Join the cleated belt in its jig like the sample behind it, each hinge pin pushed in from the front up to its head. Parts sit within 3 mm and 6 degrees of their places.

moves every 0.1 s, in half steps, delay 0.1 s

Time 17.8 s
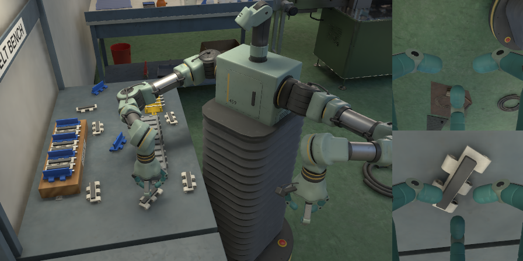C535 R457726472500600500587500450037t500474632i523513632m477513632e436671540 L574695417500600500428500569037t500527633i523487632m477486632e642647433

R500536503t500504498i494496497m506496497
R500534503t500498500i501500501m499500501
R502530504t500503499i495497498m505497498
R502518504t500499501i503502502m497502502
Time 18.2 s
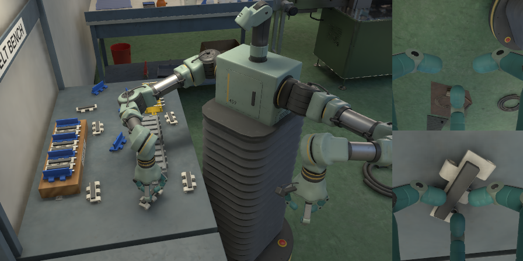C535 R457732472500600500586500449027t500477631i518510631m482510631e437675540 L574695417500600500428500569037t500527633i523487632m477486632e642647433

R500508503
Rt500498501i503502502m497502502
hold
hold
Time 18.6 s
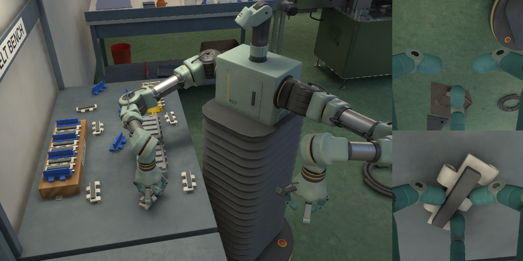C535 R457734472500600500586500449032t500476632i520512632m480512632e438677540 L574695417500600500428500569037t500527633i523487632m477486632e642647433

Rt500505500i497498500m503498500
Ri496498500m504498500
Rt500505500i496498500m504498500
Rt500501500i496498500m504498500
Rt500500499i498499498m502499498
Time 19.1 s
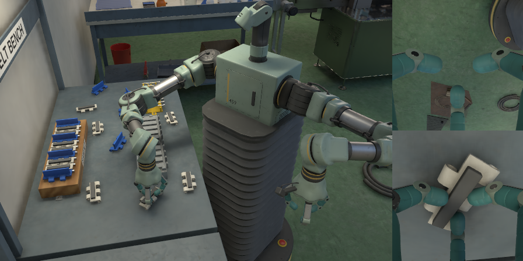C535 R457734472500600500586500449023t500480633i517510633m483510633e438677540 L574695417500600500428500569037t500527633i523487632m477486632e642647433

Rt500501499i498498498m502498498
R500496503t500503498i498498498m503498498
R500486503
R500474503t500503499m501498500
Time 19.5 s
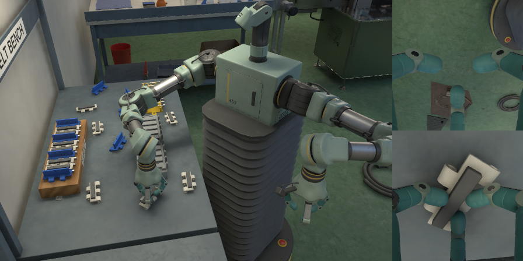C535 R457734472500600500586500449021t500480632i515509631m485509631e438677540 L574695417500600500428500569037t500527633i523487632m477486632e642647433

R500456503
R500440507500496500500i499498500
R499422522500478500500
R496412539500456500500
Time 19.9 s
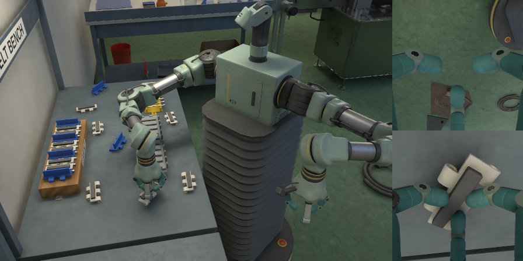C535 R457726473500600500588500452021t500481632i515509632m485509632e436671541 L574695417500600500428500569037t500527633i523487632m477486632e642647433

R496422559500432500500
R495440575500414500500
R494464582500404500500
R495478585500400500500
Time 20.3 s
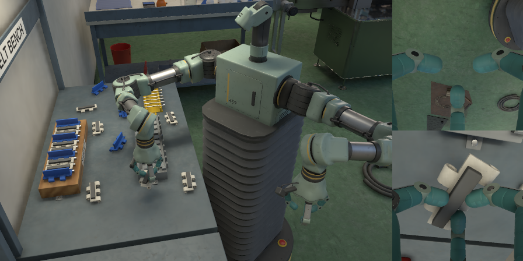C535 R456715484500600499600500495021t500481632i515509632m485509632e430661550 L574695417500600500428500569037t500527633i523487632m477486632e642647433

R495488585500398500500
R495492585502398501500
R495494585502398501500
R495494585502398501500
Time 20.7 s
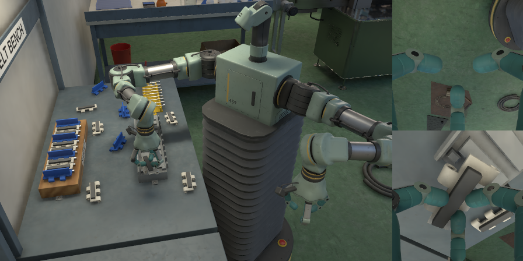C535 R455714496500600499589501545021t500481632i515509632m485509632e427657559 L574695417500600500428500569037t500527633i523487632m477486632e642647433

R495496585501398498500
R493496584501400498500
R495498585501400498500
R493500584500400500500t500503498i500497499m500497499
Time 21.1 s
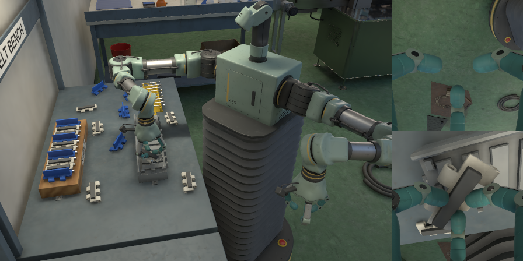C535 R454713511500600500543500590021t500481632i515509632m485509632e424652575 L574695417500600500428500569037t500527633i523487632m477486632e642647433

R494504582500402500500
R495510575500410500500
R498518558500432500500
R499524539500456500500
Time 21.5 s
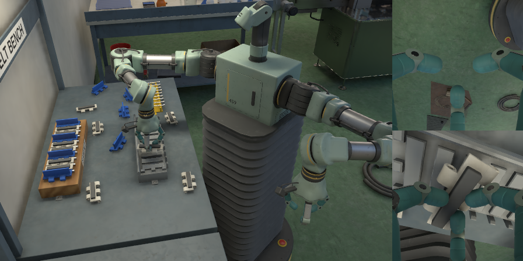C535 R452715524500600500493500600021t500480632i515509632m485509632e423650588 L574695417500600500428500569037t500527633i523487632m477486632e642647433

R499518519500476500500
hold
hold
R502498501
